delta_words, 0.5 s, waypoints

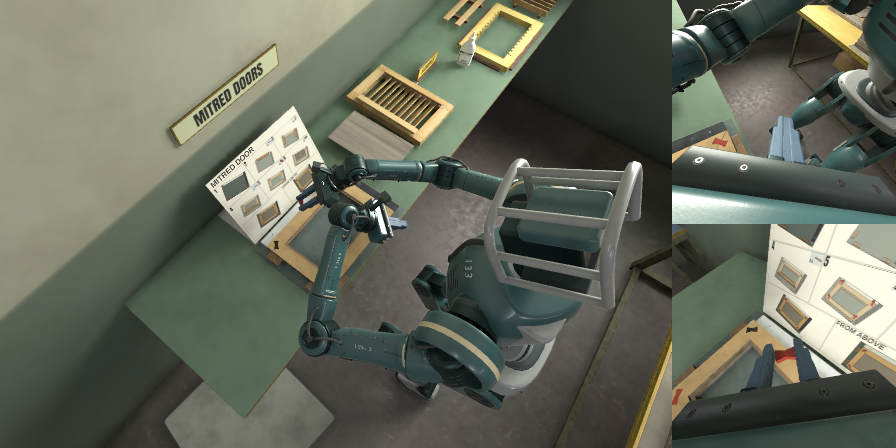R -94 1025 578, -77 61 -20, -26 0 97, 27. L 196 954 467, 81 57 16, 19 0 -98, 0. Base. Camera 1131, 1 90 44, 100 -1 0

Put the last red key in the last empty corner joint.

R left 49 down 39 near 91 cw 8 close 27 L right 21 up 64 near 76 cw 6 open 1 B500500500
